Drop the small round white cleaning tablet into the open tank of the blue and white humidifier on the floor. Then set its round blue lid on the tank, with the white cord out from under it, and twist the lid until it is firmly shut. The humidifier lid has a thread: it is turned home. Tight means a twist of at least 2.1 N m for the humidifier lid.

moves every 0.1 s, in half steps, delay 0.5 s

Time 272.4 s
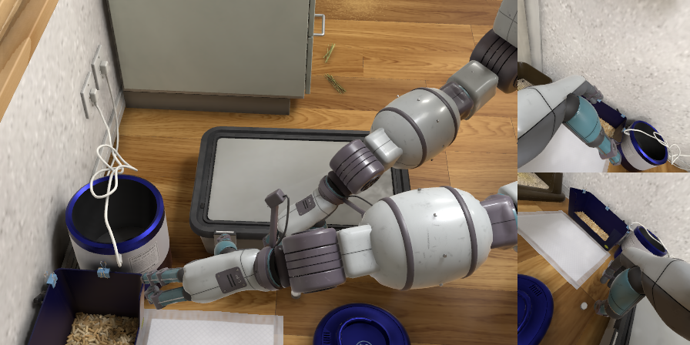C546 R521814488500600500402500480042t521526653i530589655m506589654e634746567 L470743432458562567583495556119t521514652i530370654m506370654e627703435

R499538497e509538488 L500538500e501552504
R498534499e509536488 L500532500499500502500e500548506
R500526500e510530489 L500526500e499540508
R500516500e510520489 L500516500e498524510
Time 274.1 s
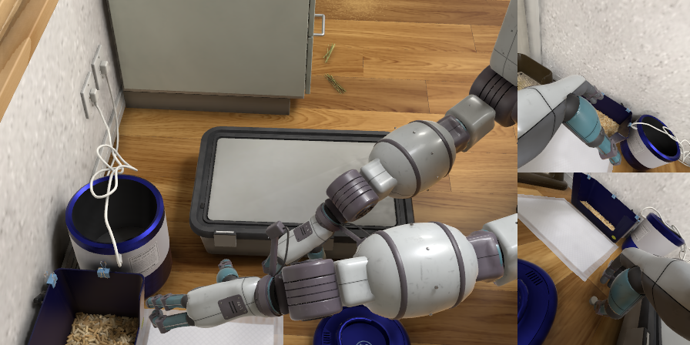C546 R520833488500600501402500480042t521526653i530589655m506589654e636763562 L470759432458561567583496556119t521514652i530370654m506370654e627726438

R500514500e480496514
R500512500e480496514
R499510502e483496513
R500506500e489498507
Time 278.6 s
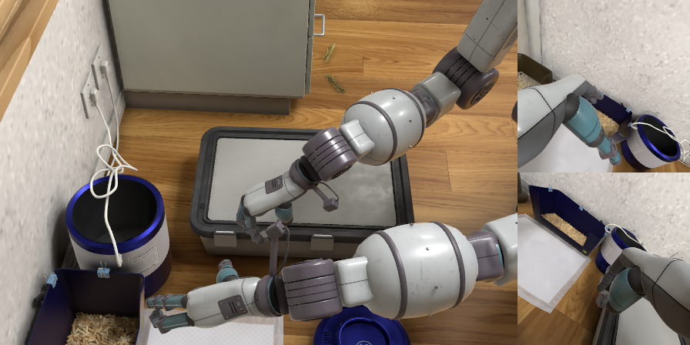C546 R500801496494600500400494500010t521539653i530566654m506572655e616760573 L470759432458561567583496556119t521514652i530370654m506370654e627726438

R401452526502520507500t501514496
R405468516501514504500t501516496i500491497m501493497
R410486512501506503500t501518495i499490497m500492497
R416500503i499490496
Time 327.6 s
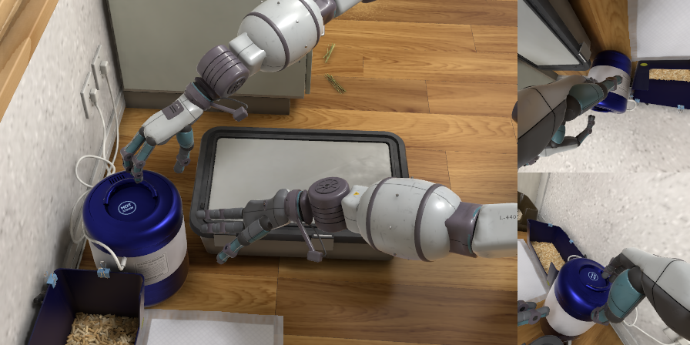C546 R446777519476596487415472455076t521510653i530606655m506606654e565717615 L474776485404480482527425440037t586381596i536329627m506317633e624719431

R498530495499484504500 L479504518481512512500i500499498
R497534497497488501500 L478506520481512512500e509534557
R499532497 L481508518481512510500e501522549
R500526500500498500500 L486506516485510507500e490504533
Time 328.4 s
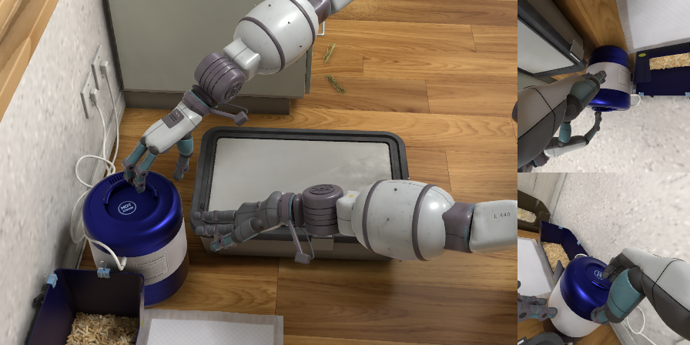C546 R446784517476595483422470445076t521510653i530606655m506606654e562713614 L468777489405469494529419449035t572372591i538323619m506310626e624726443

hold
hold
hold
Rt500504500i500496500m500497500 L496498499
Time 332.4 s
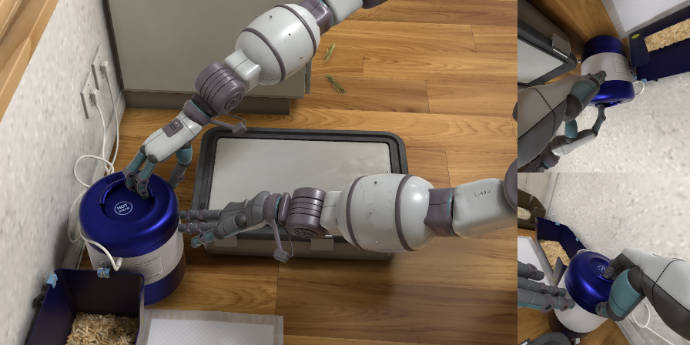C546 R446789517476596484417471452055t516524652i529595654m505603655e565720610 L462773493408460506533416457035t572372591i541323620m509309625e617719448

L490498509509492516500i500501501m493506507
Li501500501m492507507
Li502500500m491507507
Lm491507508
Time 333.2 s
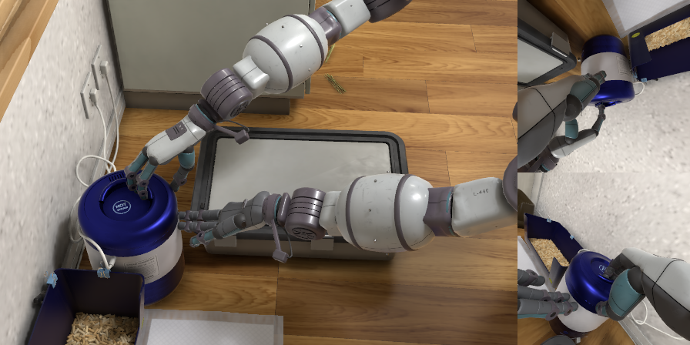C546 R447789516475596486413471459055t517525652i528597654m505603655e568725607 L462773493409460506534417457036t572372591i536322619m510309623e616719449

Lm490509510
Lm490509510
hold
Lm491510510
Lm491510510
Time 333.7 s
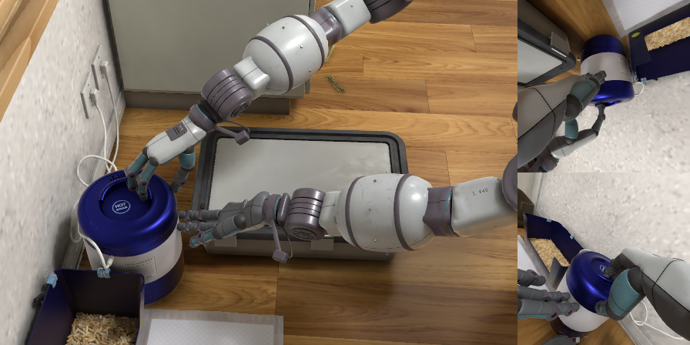C546 R447789515475596486413471459054t518526652i528598655m505603655e569726607 L462774493409459506535417457036t572372591i538323619m508309623e616719450

Lm491510510
hold
Lm491510510
hold
Lm491510511
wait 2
Lm491511511
Lm491512511
hold
Lm491510509
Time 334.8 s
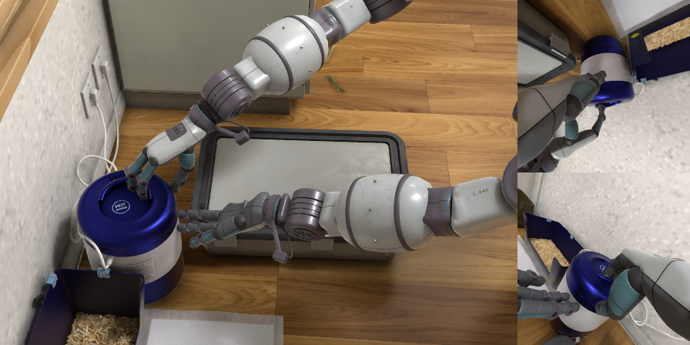C546 R447789515475596486413471459054t519526652i528598655m505603654e569726607 L462774493409459506534416457035t572372591i538323619m506310625e616719450

hold
hold
hold
hold
Lm497508507
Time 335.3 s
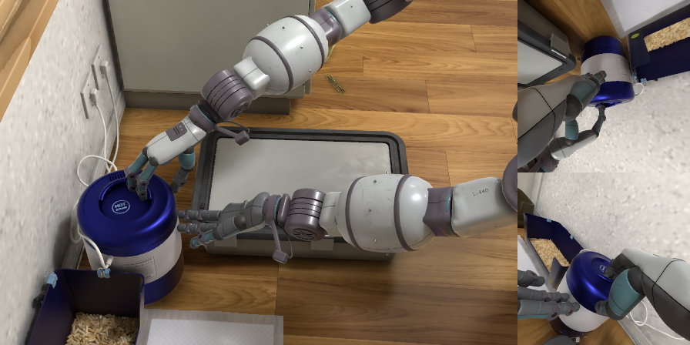C546 R447789515475596486413471459054t519526652i528598655m505603654e569726607 L462774493409459506534416457035t572372591i538323619m506310626e616719450

Li498501502m500507507
Li497501502m502506506
Lm504504505
Li495502502m505503504
Lm506502504
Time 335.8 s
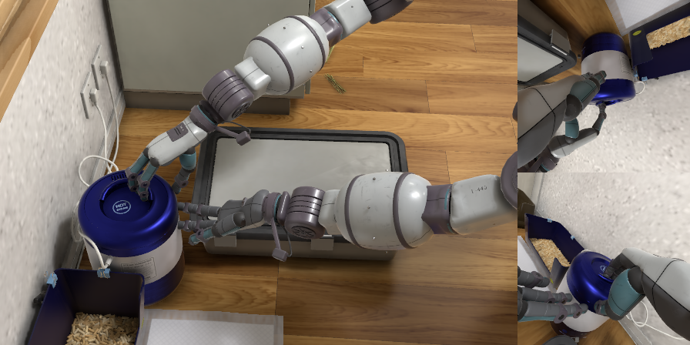C546 R447789515475596486413472459054t521526653i528599655m505603654e569726607 L462773494409458505536418456034t572372591i539322618m497314628e616719451

Lm507502503
L493500502i496502503m507502502
L493500502503494510500m507501501
Li497502503m508500501
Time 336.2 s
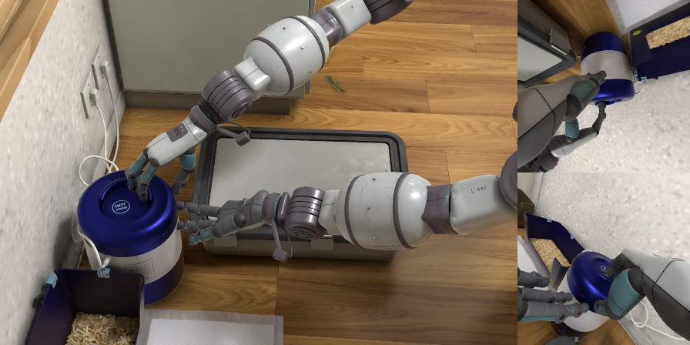C546 R447789515475596486413472459054t522526653i528599655m505603654e569726606 L462773494410457504536418456033t572372591i540322618m496315630e616719451

Lm509500500
Lm510499500
Lm510500499
Lm511499499
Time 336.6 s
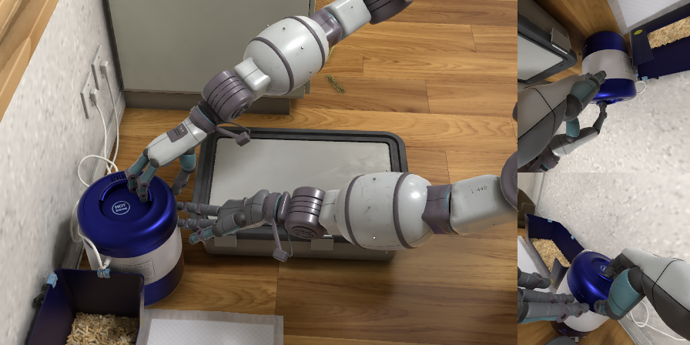C546 R447789514475596486414472459054t522527653i529599655m505603654e569726606 L462773494410457504536419455033t572372591i537322619m499314630e616719451

Lm511500499
Lm511498498
Lm511498497
hold
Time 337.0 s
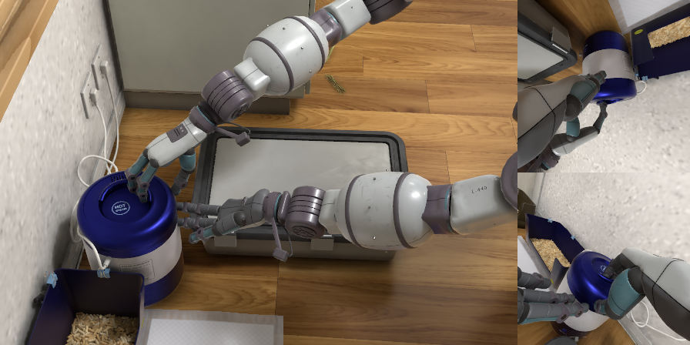C546 R447789514475596486414472458054t522527653i529600655m505603654e569726606 L462773494410457504536419454034t572372591i537322619m502313629e616719451

Li497503502m509499498
Lm508500499
Lm507500500
Li497503503m506500500
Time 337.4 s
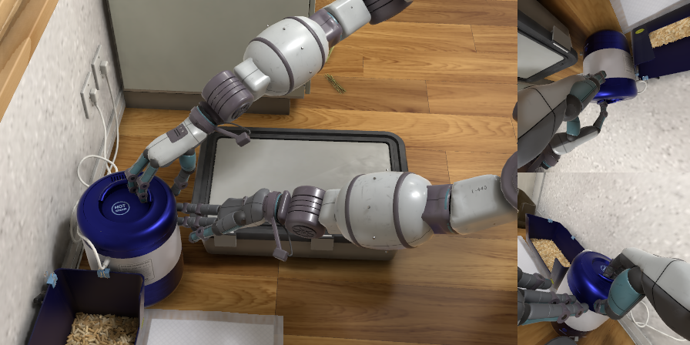C546 R447789514475596486414471458054t523527653i529600655m505603654e569726606 L462772494410457504536419454035t572372591i537322619m506311627e616719451

Li498502502
hold
Lm505500500
Li498501502
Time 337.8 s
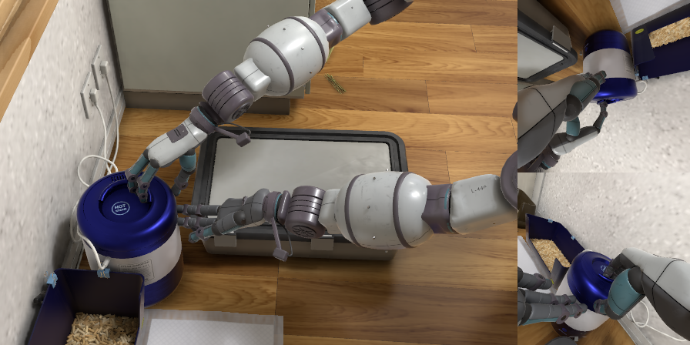C546 R447789514475596486414471458054t523527653i529600655m506603654e569726606 L462772495410457503537419454035t572372591i537322618m508310625e616719451

Lm504501501
Li498502503
Li498504505m503501501
Li499504505
Li499504505m503501502
Li499504505
Lm503501501
Li500504505m502501501
Lm502500499
hold
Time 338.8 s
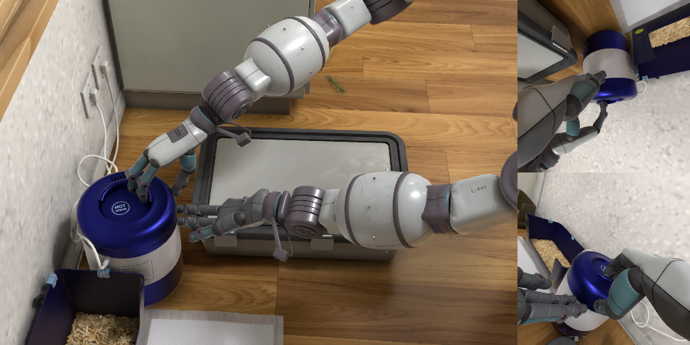C546 R447789514475596486414471458054t523527653i529600655m506603654e569726606 L462773494410457503537419454035t572372591i537322618m508310625e616719451

Li500503503m502501500
Li500504504
Li501503503m502502501
Li501504504m501503503
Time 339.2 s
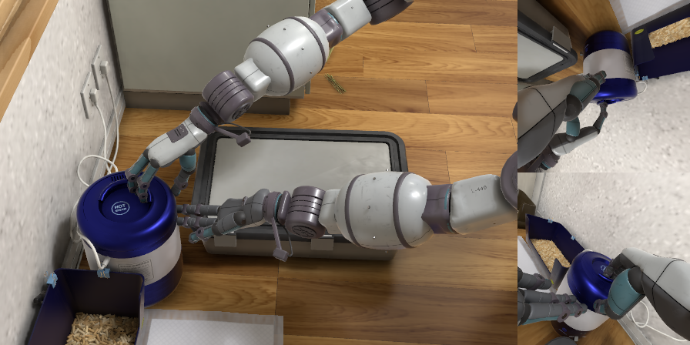C546 R447789514475596486414471458054t523527653i529600655m506603654e569726606 L462773494410457504537419454035t572372591i537323619m507310626e616719451

R523552500505496485500
hold
hold
Lm501503503
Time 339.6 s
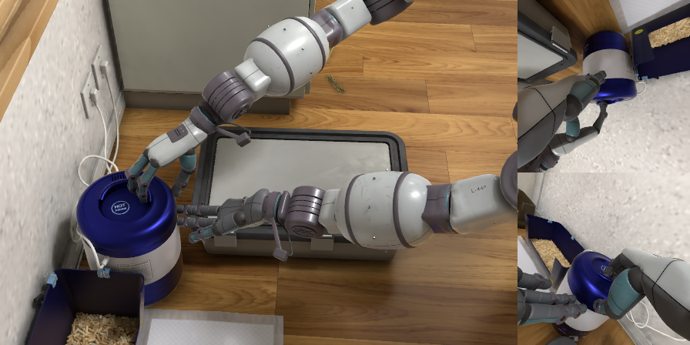C546 R447789514475596486414471459054t524527653i529600655m505603654e569726606 L462773494410457503537419454035t572372591i537323619m507310625e616719452

hold
Li501503504
Lm500502503
hold
Li501503503m500502504
hold
Lm500501502
Lm500500501
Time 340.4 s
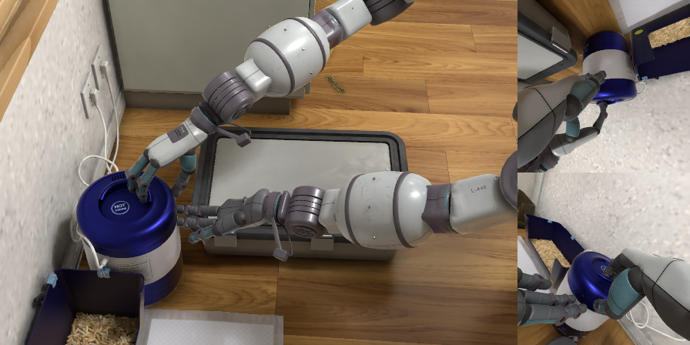C546 R447789514474596486414471459054t524527653i529600655m505603654e569727606 L462773494410457503537419455034t572372591i537323620m507311625e616719452

Lm500501502
Li502502503m501504504
Lm501505506
Lm501503503
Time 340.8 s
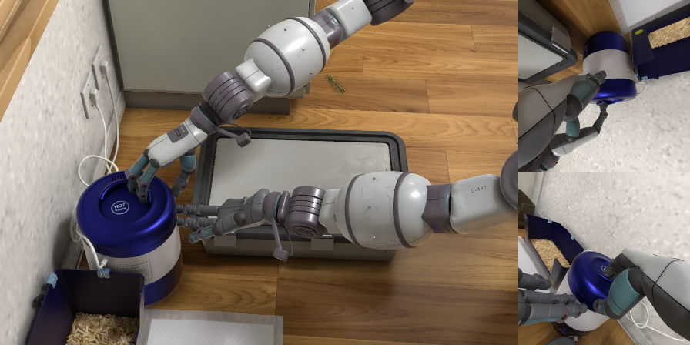C546 R447789514474596486414471459054t524527653i529600655m505603654e569727606 L462773494410457503537419454034t572372591i537323620m507311626e616719452

Li501501501m501502502
Lm501500500
Li501501501m501499498
hold
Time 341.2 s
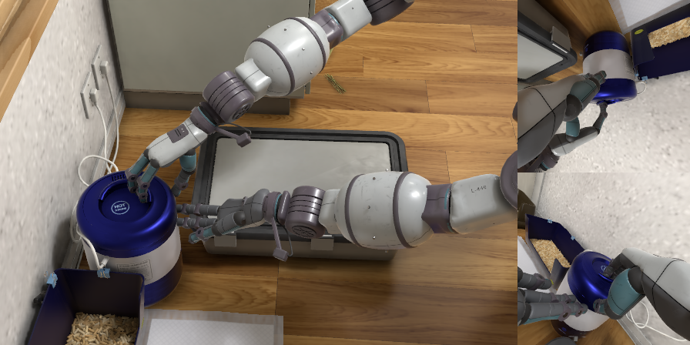C546 R447789514474596486414471459054t524527653i529600655m505603654e569726606 L462773494410457503537419454035t572372591i537323620m506310626e616719452

Lm501500498
Li501502501m501500498
Lm501500497
hold
Li501503503m501503500
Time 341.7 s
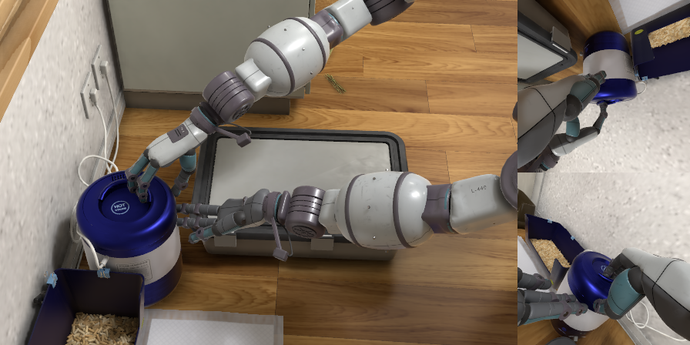C546 R447789514474596486414471459054t524527653i529600655m505603654e569727606 L462773494410457504537419454035t572372591i538323620m506311627e616719452

Li501501502m501500498
Lm501497495
Li501502503m501496495
Li501504504m501500501
Li501504505m500500502
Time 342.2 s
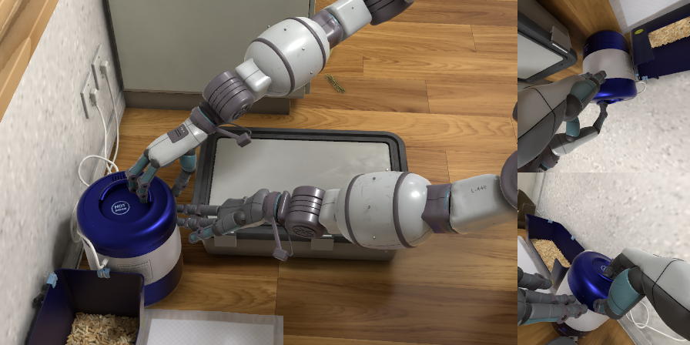C546 R447789514474596486414471458054t524527653i529600655m505603654e569726606 L462773494410457503537419454035t572372591i538322618m506310624e616719452

Lm499501503
Lm499502504
hold
Li502504504m500500501
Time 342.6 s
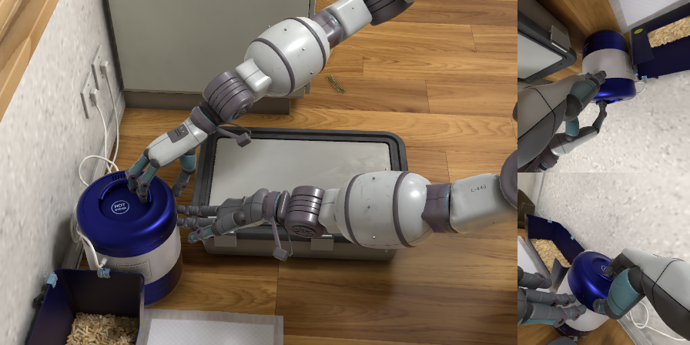C546 R447789514474596486414471459054t525527653i529600655m505603654e569727606 L462772494410457503537419455037t572372591i537321618m507308620e616719452

Lm500502503
Lm500503504
hold
hold
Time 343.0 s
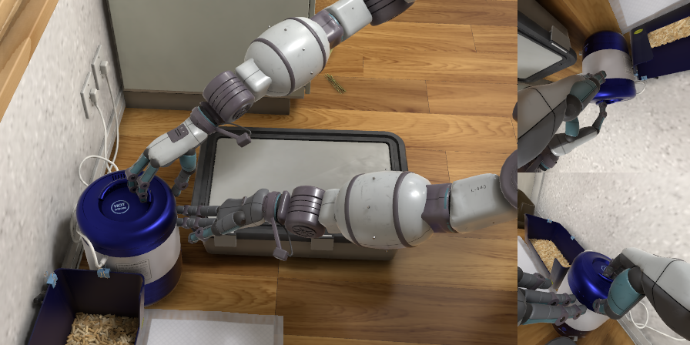C546 R447789514474596486414471459054t525527653i529600655m505603654e569727606 L462773494410457503537419455036t572372591i537322619m506309623e616719452

Li501503504m500503504
hold
Lm500503503
Lm500503503
Lm500503503
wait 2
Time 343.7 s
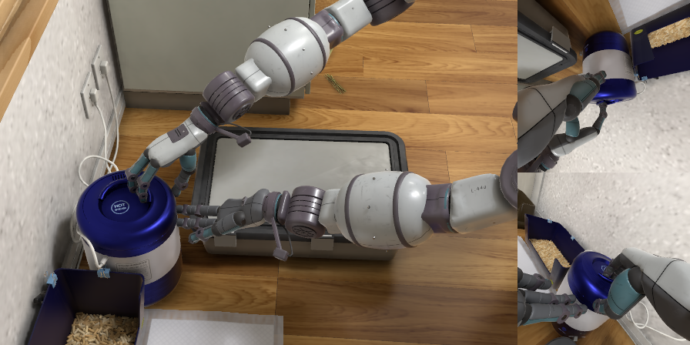C546 R447789514474596486414471459054t525527653i529600655m505603654e569727606 L462773494410457503537419455035t572372591i538323619m506309625e616719452

Li501503503
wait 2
Lm501503503
Li501502503
hold
Li501502502
Li501501501
hold
Li501502502
hold
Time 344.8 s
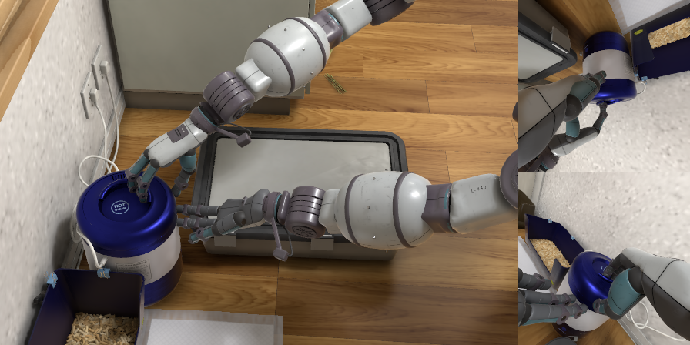C546 R447789514474596486414471459054t525527653i529600655m505603654e569727606 L462773494410457503537419455035t572372591i538323620m506310625e616719452

hold
Lm501503504
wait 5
Lm502503503
hold
hold
hold
Li500502502
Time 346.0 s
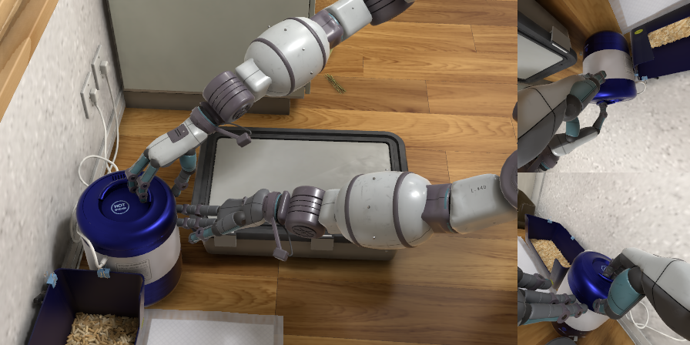C546 R447789514474596486414471459054t525527653i529600655m505603654e569727606 L462773494410457503537419455035t572372591i538323619m506311626e616719452

hold
hold
Li500502503
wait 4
Lm501502503
Li499502502
hold
Lm502502502
Lm502502503
Lm502501502
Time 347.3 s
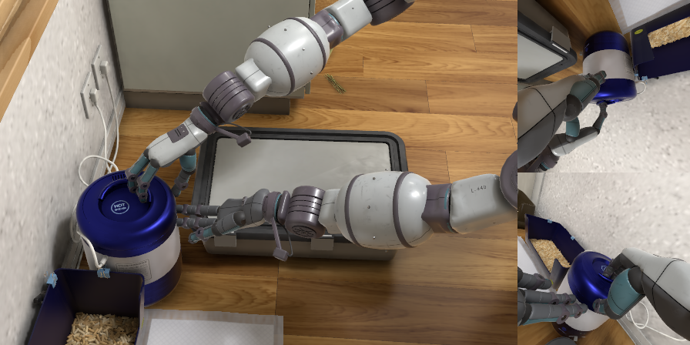C546 R447789514474596486414471459054t525527653i529600655m505603654e569727606 L462773494410457503537419455035t572372591i538323620m506311626e616719452

Lm502501501
Lm502502501
hold
hold
Li500502502
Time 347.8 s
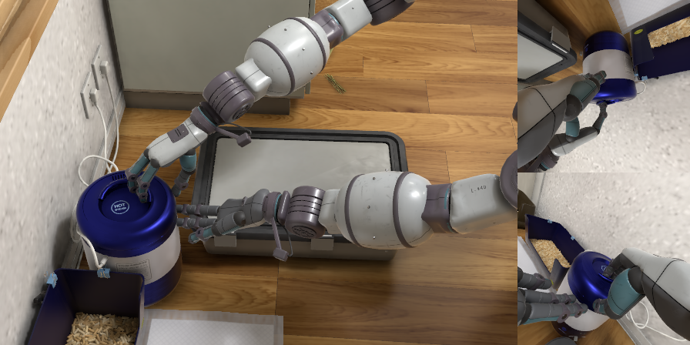C546 R447789514474596486414471459054t525527653i529600655m505603654e569727606 L462773494410457503537419455035t572372591i537323619m506310626e616719452

Lm503500499
Lm503500499
Lm503500498
Lm503500498
Lm502499497
Lm502498495
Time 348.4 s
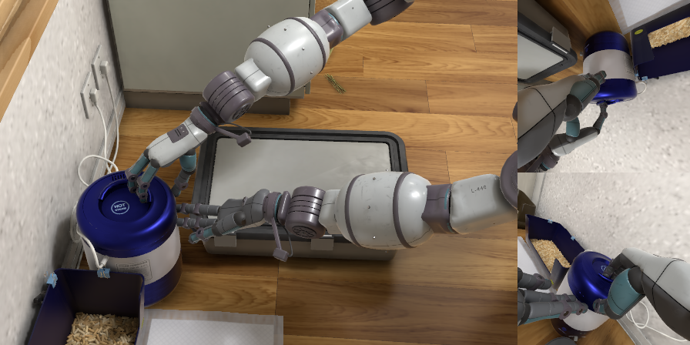C546 R447789514474596486414471458054t524527653i529600655m505603654e569726606 L462773494410457504537419454034t572372591i538323620m506312628e616719452

Lm502497494
Lm502497493
Lm502499496
Lm501501499
Li501503504m499502504
Lm498502505
Lm498501504
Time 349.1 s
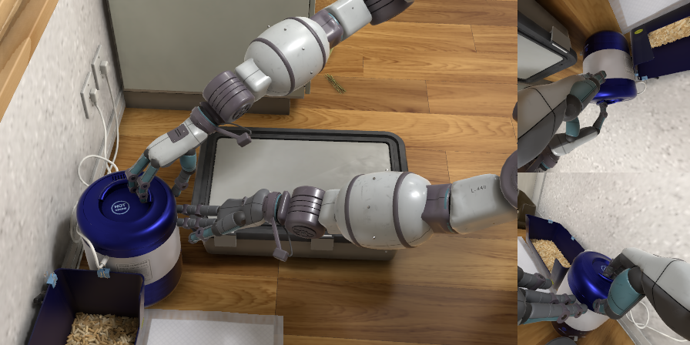C546 R447789514474596486414471458054t525527653i529600655m505603654e569726606 L462773494410457503537419455036t572372591i537322618m507309623e616719452

R522550499 L496502499i501503504m499502503
R519542501505496487500 L508502496499498504500
R515532499506498489500e488488504 L519502494496500499500i502503504m500502503
R511522500505498493500 L527502491496500494500i502502502m500502503
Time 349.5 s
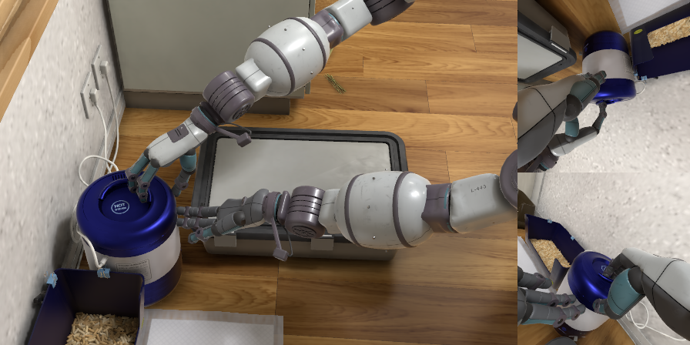C546 R447789514474596486414471459054t525527653i529600655m505603654e569727606 L462773494410457503537419455036t572372591i537322618m508309622e616719452

R502514501503498497500 L530502494496502494500i500500499m500500501e551542472
R499508502503498499500 L527500495497502497500i499498497e541530475
R497502501503500499500 L523498496496502499500e526516475
R499500504 L518498498e514506480
